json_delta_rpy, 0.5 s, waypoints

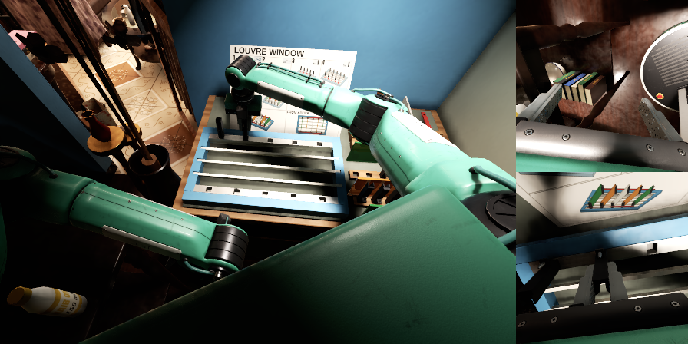R 693 -231 105, 0 0 -100, -49 -87 0, 17. L 298 65 90, 16 46 -87, -66 -61 -44, 110. Base. Head -24 56. Camera 122 -30 713, 52 -23 -83, -40 -92 0

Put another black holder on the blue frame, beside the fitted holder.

{"right": {"position": {"x": 0.0, "y": -0.4, "z": -0.5}, "grip": 0.27}, "head": {"pan": 0.0, "tilt": -0.1}}
